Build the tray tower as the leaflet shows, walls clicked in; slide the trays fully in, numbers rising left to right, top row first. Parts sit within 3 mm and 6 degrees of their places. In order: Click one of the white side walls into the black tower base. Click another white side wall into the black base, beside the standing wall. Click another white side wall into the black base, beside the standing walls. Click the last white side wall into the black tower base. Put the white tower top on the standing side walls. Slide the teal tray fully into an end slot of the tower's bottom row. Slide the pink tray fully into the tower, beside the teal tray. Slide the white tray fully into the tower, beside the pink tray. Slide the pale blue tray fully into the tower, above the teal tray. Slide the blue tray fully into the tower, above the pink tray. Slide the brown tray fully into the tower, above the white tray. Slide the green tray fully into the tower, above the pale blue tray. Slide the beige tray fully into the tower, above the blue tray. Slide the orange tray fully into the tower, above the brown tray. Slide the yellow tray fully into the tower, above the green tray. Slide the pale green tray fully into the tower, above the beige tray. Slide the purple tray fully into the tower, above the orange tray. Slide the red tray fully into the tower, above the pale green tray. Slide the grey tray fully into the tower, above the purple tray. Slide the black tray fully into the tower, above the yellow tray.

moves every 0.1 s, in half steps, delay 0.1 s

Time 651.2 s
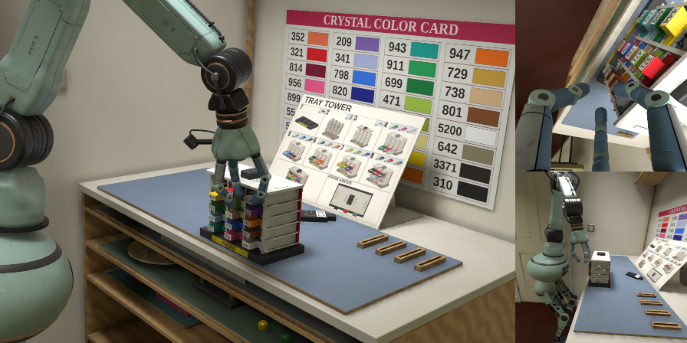C515 R497593551513598512568482571037t500474646i523514647m477513646e419484562

R461438580490446499500
R463440594488440498500
R470450603490438499500
R479476608492440499500
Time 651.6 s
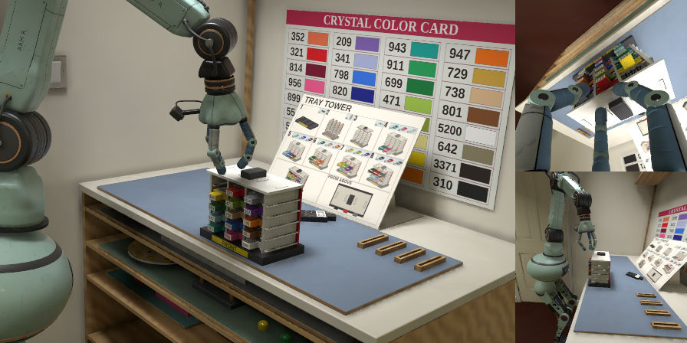C515 R489580569511599509533488593037t500474646i523513647m477513646e405480567

R489498616492440499500
R494518622492442499500
R499530625494444499500
R501534625496444499500
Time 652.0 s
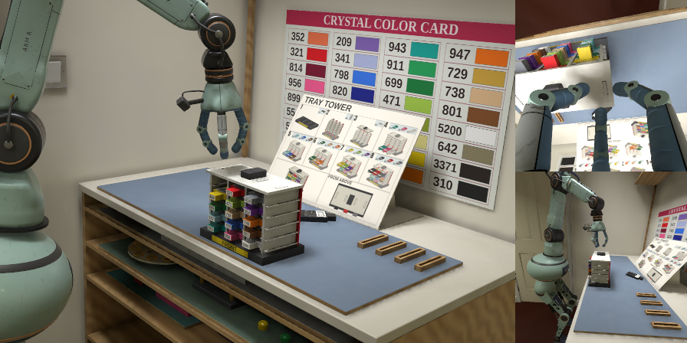C515 R486581594508599506489495599037t500474646i523513647m477513646e404480569

R501534625496444501500
R501536625496446501500
R501536627496444499500
R503538626496444499500
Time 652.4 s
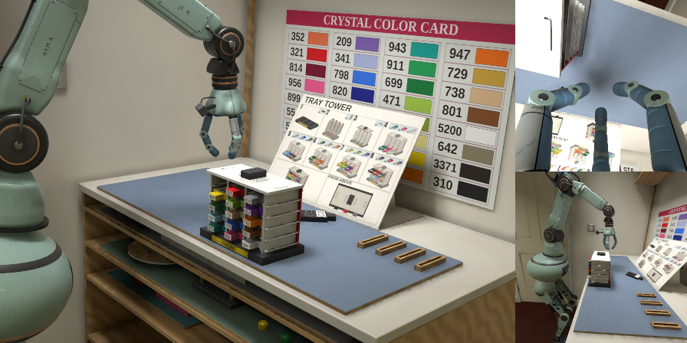C515 R487588621505600504450499586037t500474646i523513647m477513646e414485578

R506540624498446500500
R508542624498448500500
R512544625498450502500
R516548623498450502500
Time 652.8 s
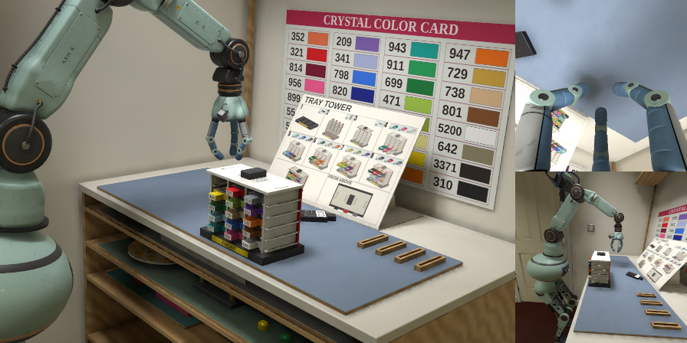C515 R488596648504600503420501560037t500474646i523513647m477513646e425494592

R518550621498450500500
R516552621498452500500
R516552619498452502500
R516548609500456502500
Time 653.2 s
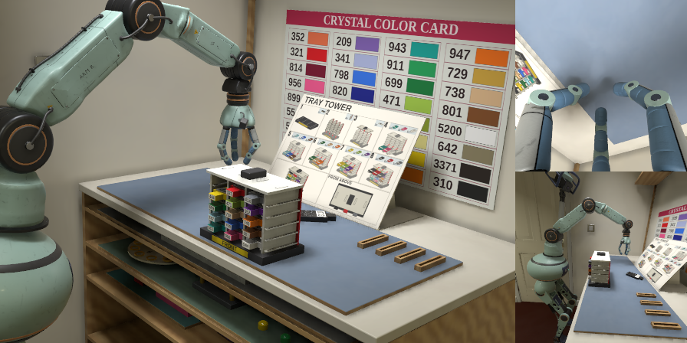C515 R491607674501600500403501526037t500474646i523513647m477513646e435511610

R514540595500464500500
R511530568500474500500
R508522545502482500500
R505512523502490500500
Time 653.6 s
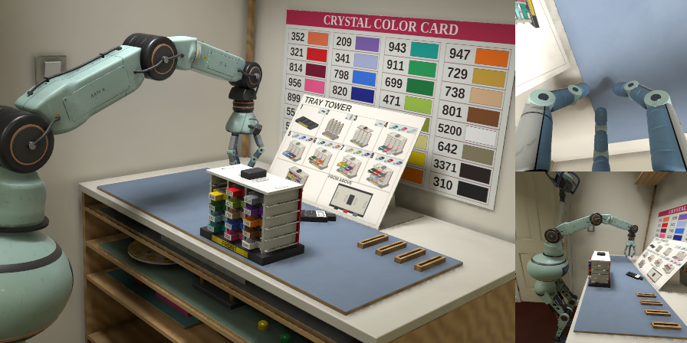C515 R494614692500600499400500501037t500474646i523513647m477513646e440535625

hold
hold
hold
B500499500
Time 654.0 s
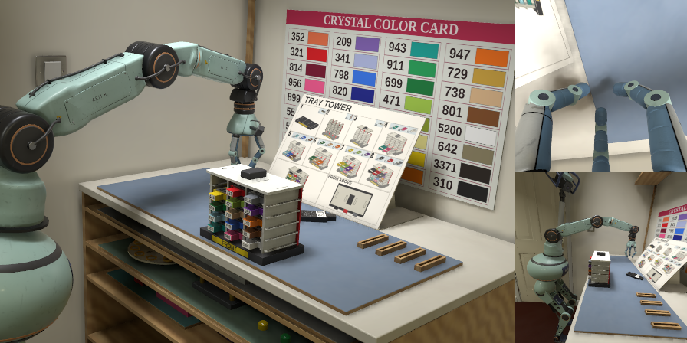C515 R494615694500600500400500499037t500474646i523513647m477513646e441539626

B500497500
B500493500
B500490500
B500486500
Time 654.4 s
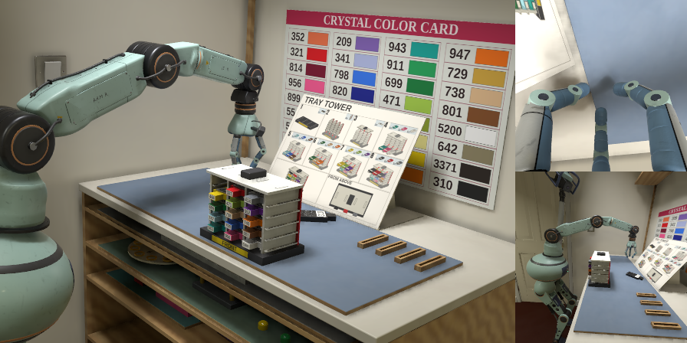C515 R496615692500600500400500499037t500474646i523513647m477513646e442539625

B501483500
B501480500
B500477500
B500474500
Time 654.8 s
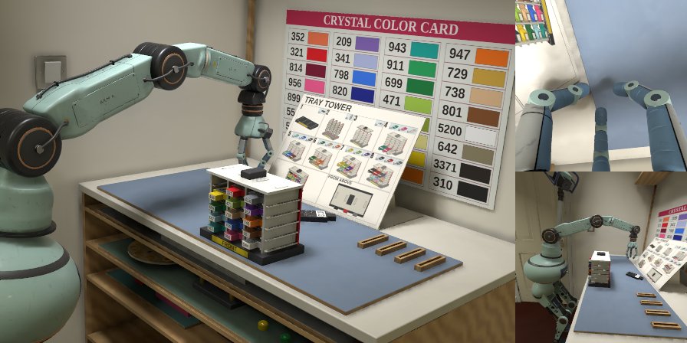C515 R501615687500600500400500499037t500474646i523513647m477513646e446539620

B501471500
B501469500
B500467500
B500466500
